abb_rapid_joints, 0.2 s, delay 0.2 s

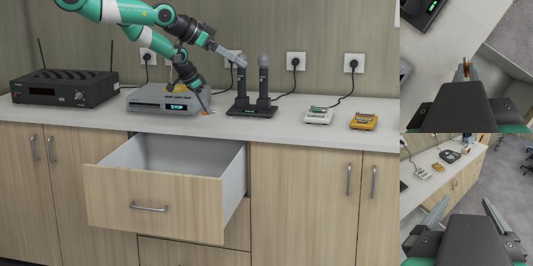R joints -2 -57 138 -3 -25 4, 190 -200 602, 83 0 -56, 0 -100 0, 80. L joints 7 -22 79 -2 -31 3, 199 228 330, 43 7 -90, 15 -99 0, 13. Torso joints 579. Base. Camera -217 -1610 916, 19 92 -34, 98 -22 -4
T_ROB_R: MoveAbsJ [-1.7,-57.4,138.5,-3.1,-25.5,3.6], vmax, fine, tool0;
T_ROB_R: g_MoveTo 80.0;
T_ROB_L: MoveAbsJ [6.9,-22.0,78.6,-1.8,-30.7,3.3], vmax, fine, tool0;
T_ROB_L: g_MoveTo 12.8;
Set_torso [579.2];
Set_base [0.0,0.0,0.0];

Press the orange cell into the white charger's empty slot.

T_ROB_R: MoveAbsJ [-2.1,-57.5,138.6,-4.1,-25.6,4.8], vmax, fine, tool0;
T_ROB_L: MoveAbsJ [6.9,-22.2,78.8,-1.7,-30.8,3.2], vmax, fine, tool0;
T_ROB_L: g_MoveTo 0.2;
Set_base [69.1,8.0,-11.7];
